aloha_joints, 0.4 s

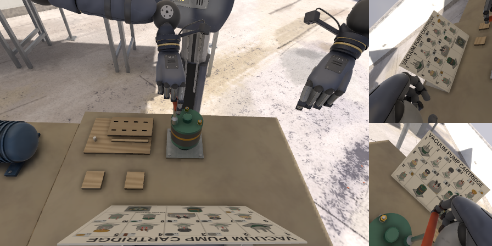R joints 88 20 -101 122 45 -77 87, 428 39 1086, 0 0 -100, 92 40 0, 60, tips 15 -6 125, 15 95 126, 7 44 69, -10 40 61, -21 40 55. L joints 40 102 -45 125 93 -43 3, 418 370 1150, 1 -1 -100, -91 42 -1, 15, tips 17 -26 106, 17 -68 108, 7 -44 74, -10 -40 66, -21 -39 59. Torso joints 841. Base. Camera 865 143 1490, -65 -11 -75, -23 97 6
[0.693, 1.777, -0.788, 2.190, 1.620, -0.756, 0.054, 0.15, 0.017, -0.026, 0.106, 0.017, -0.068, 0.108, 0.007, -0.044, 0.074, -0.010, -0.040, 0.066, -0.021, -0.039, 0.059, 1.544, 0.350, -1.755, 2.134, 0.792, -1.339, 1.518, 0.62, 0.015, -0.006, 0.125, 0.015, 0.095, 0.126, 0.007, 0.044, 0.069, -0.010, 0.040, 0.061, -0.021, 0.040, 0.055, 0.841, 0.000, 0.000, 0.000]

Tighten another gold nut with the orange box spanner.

[0.693, 1.777, -0.787, 2.190, 1.620, -0.757, 0.054, 0.16, 0.017, -0.026, 0.107, 0.017, -0.068, 0.108, 0.007, -0.044, 0.074, -0.010, -0.040, 0.066, -0.021, -0.039, 0.059, 1.551, 0.352, -1.747, 2.136, 0.802, -1.343, 1.514, 0.47, 0.015, 0.006, 0.127, 0.016, 0.082, 0.127, 0.007, 0.044, 0.065, -0.010, 0.040, 0.058, -0.021, 0.040, 0.053, 0.841, 0.000, 0.000, 0.000]
